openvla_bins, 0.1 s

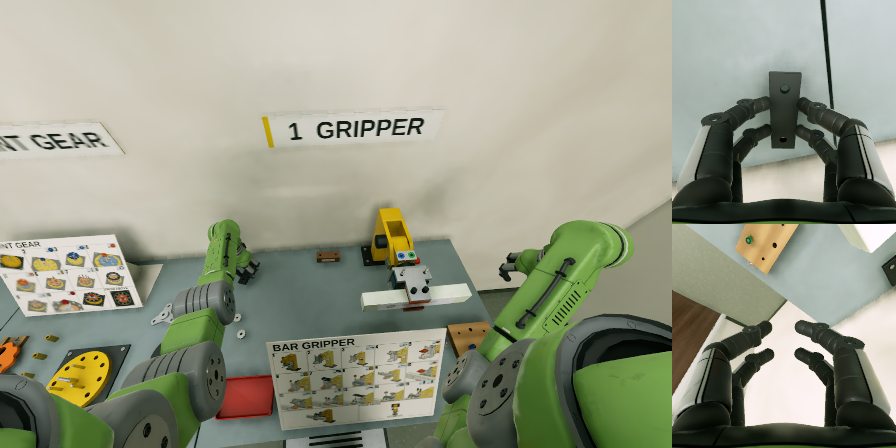R 489 143 602, 24 43 87, -71 -53 46, 24, tips 19 -20 147, 18 20 147, -18 20 147, -18 -20 146. L -364 193 925, 0 66 75, -98 -16 13, 26, tips 18 21 146, 18 -21 146, -18 -21 146, -18 21 146. Base. Camera 1614, 0 -65 -76

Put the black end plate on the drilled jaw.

128 128 128 128 128 128 49 128 128 128 128 128 128 128 128 128 128 128 128 130 126 126 128 129 129 23 128 128 128 128 128 128 128 128 128 128 128 128 128 128 128
